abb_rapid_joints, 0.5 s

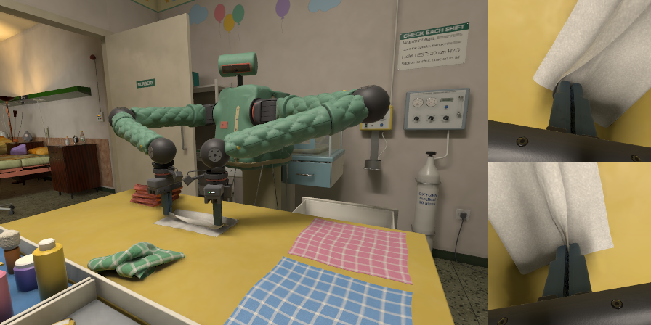R joints 89 6 -103 89 89 -77 -17, 712 222 850, -1 0 -100, 98 19 -1, 2. L joints 94 70 -109 114 84 -75 -12, 670 429 850, 0 0 -100, -84 -55 0, 2. Torso joints 648. Base. Camera 1160 957 1143, -75 -64 -16, -65 76 -2
T_ROB_R: MoveAbsJ [88.8,6.0,-102.8,89.2,88.9,-76.6,-17.1], vmax, fine, tool0;
T_ROB_R: g_MoveTo 2.1;
T_ROB_L: MoveAbsJ [93.5,69.6,-109.1,113.9,84.2,-74.7,-11.8], vmax, fine, tool0;
T_ROB_L: g_MoveTo 1.6;
Set_torso [648.3];
Set_base [0.0,0.0,0.0];

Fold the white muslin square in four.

T_ROB_R: MoveAbsJ [88.8,5.5,-103.8,88.1,89.0,-75.5,-17.7], vmax, fine, tool0;
T_ROB_R: g_MoveTo 0.0;
T_ROB_L: MoveAbsJ [93.6,69.0,-110.4,112.9,83.8,-73.4,-12.1], vmax, fine, tool0;
T_ROB_L: g_MoveTo 0.0;
